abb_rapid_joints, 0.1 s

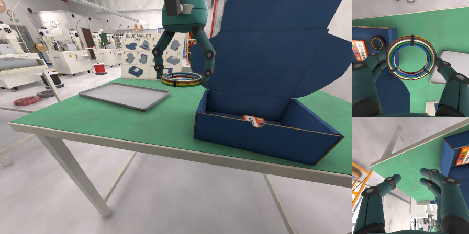R joints 78 82 -55 136 71 -89 -8, 431 -260 164, 41 -11 -91, 16 99 -5, 40, tips 0 -29 145, 12 28 146, -12 28 146. L joints 90 57 -64 105 91 -94 -18, 466 150 142, 0 0 -100, -9 100 0, 99, tips 0 60 145, 12 -55 146, -12 -57 146. Torso joints 460. Base. Head 25 32. Camera 188 38 208, 77 36 -53, 42 -91 0
T_ROB_R: MoveAbsJ [78.4,81.6,-54.9,135.8,71.3,-89.3,-8.1], vmax, fine, tool0;
T_ROB_R: g_MoveTo 39.6;
T_ROB_R: Set_thumb [0.0,-29.1,145.4];
T_ROB_R: Set_index [11.5,27.7,146.4];
T_ROB_R: Set_middle [-11.5,27.7,146.5];
T_ROB_L: MoveAbsJ [90.5,57.3,-63.7,104.8,91.2,-94.3,-17.8], vmax, fine, tool0;
T_ROB_L: g_MoveTo 99.2;
T_ROB_L: Set_thumb [0.0,60.3,145.4];
T_ROB_L: Set_index [11.5,-55.1,146.3];
T_ROB_L: Set_middle [-11.5,-56.9,146.5];
Set_torso [459.8];
Set_base [0.0,0.0,0.0];
Set_head [24.9,31.9];

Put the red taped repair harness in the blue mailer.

T_ROB_R: MoveAbsJ [78.4,81.7,-54.9,135.8,71.3,-89.2,-8.1], vmax, fine, tool0;
T_ROB_R: g_MoveTo 39.4;
T_ROB_R: Set_thumb [0.0,-29.2,145.4];
T_ROB_R: Set_index [11.5,27.2,146.2];
T_ROB_R: Set_middle [-11.5,26.9,146.4];
T_ROB_L: MoveAbsJ [92.8,48.9,-64.8,99.3,89.6,-94.5,-14.9], vmax, fine, tool0;
T_ROB_L: g_MoveTo 84.3;
T_ROB_L: Set_thumb [0.0,41.9,146.3];
T_ROB_L: Set_index [11.5,-39.8,147.1];
T_ROB_L: Set_middle [-11.5,-40.8,147.3];
Set_base [0.0,-0.2,0.0];
Set_head [24.8,32.0];
